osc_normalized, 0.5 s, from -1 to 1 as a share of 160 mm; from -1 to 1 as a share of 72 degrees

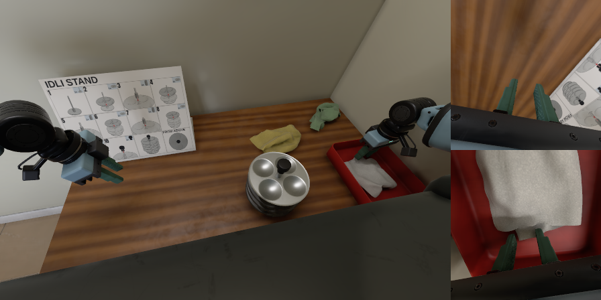R 424 -588 28, 1 0 -100, -10 99 0, 33. L 441 226 144, 5 -26 -97, 99 16 1, 29. Base. Camera 156 -14 561, 58 -12 -80, -20 -98 0

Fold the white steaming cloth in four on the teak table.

[0.000, 0.000, -0.034, 0.000, 0.000, 0.000, 0.40, 0.000, 0.000, 0.000, 0.000, 0.000, 0.000, 0.48, 0.000, 0.000, 0.000]
